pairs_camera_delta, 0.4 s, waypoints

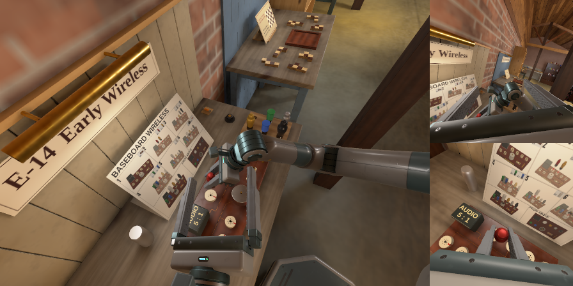R -23 138 732, -48 51 72, 2 -81 58, 33. L 10 77 419, 11 -76 64, 88 -22 -42, 128. Base. Camera 800, -7 -59 -81

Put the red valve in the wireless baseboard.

R: position x=-10 y=+33 z=+6 rotation rx=-0.4 ry=-1.1 rz=-1.0 grip=-10 | L: position x=+0 y=+0 z=+0 rotation rx=+0.0 ry=+0.0 rz=+0.1
